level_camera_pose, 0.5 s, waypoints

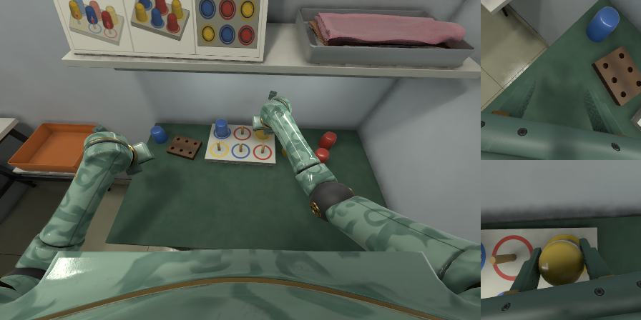R 94 545 500, -6 87 49, 99 -1 13, 52. L -331 486 299, -24 87 44, 87 -1 49, 70. Base. Head 0 58. Camera 605, 0 85 53, 100 0 0
R524636375494587549599499513052 L417622325476587544587499549070 B500500500 E500500

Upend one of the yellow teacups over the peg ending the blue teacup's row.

R524637375494587549599499513048
